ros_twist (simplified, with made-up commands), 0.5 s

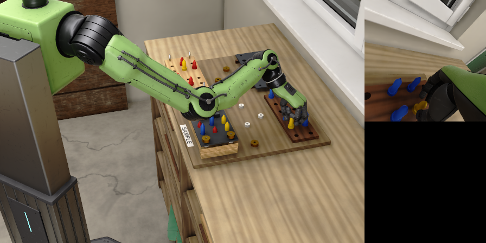R 493 -584 66, 0 0 -100, -3 -100 0, 22, tips 15 28 124, 24 65 125, 6 65 125, -10 40 66. Base. Camera -805 -963 1060, 68 42 -60, 50 -86 -4

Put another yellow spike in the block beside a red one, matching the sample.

twist: {linear: {x: -0.001, y: 0.000, z: -0.009}, angular: {x: 0.00, y: 0.00, z: 0.01}}
gripper: {position: 0.016}
thumb: {thumb_x: 0.000, thumb_y: 0.011, thumb_z: 0.000}
index: {index_x: -0.002, index_y: -0.011, index_z: 0.000}
middle: {middle_x: 0.001, middle_y: -0.009, middle_z: 0.001}
ring: {ring_x: 0.000, ring_y: 0.000, ring_z: 0.000}
cmd_vel: {linear: {x: 0.000, y: 0.000}, angular: {z: 0.000}}
